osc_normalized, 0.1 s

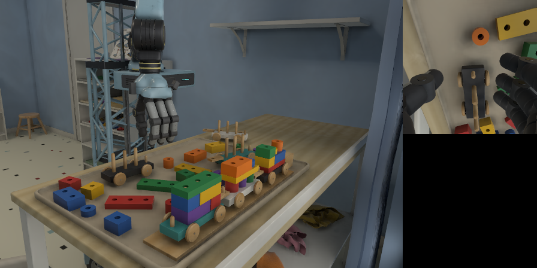R 482 -419 119, 1 0 -100, 97 -25 1, 73, tips 0 -49 176, 30 48 178, 0 47 178, -30 48 178. Base. Camera 1096 -1063 357, -54 80 -26, 82 57 2

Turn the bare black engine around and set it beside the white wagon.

[-0.005, -0.132, -0.008, -0.003, 0.006, 0.037, 0.03, 0.000, 0.000, 0.000, 0.000, 0.000, 0.000, 0.000, 0.000, 0.000, 0.000, 0.000, 0.000, 0.000, 0.000, 0.000]
